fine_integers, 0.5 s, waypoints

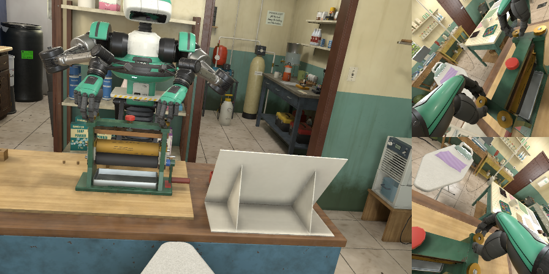R 607 -128 280, 0 -1 -100, 97 -24 1, 19, tips 17 30 124, 24 64 125, 6 64 124, -10 40 61, -21 40 56. L 605 121 279, 0 0 -100, -84 54 0, 19, tips 15 -30 124, 24 -63 125, 6 -65 125, -10 -40 61, -21 -40 55. Base. Camera 1789 89 630, -94 14 -31, 11 99 12
60693,-12765,27977,24591,19352,-94,1892,1693,3005,12374,2352,6356,12474,594,6437,12430,-996,4043,6103,-2091,3979,5582,60483,12149,27914,-15120,27525,47,1884,1471,-2985,12367,2363,-6275,12538,590,-6463,12479,-954,-4048,6120,-2094,-3999,5522,0,0,0

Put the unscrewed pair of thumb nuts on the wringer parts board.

60788,-12874,28283,10819,29388,-148,409,1552,4725,11867,2232,5465,12201,608,5607,12071,-995,4145,5733,-2137,4092,5180,60494,12160,28332,-27289,15559,-68,384,1601,-4498,11964,2264,-5383,12249,550,-5576,12165,-948,-4137,5644,-2121,-4085,5188,7,5,3
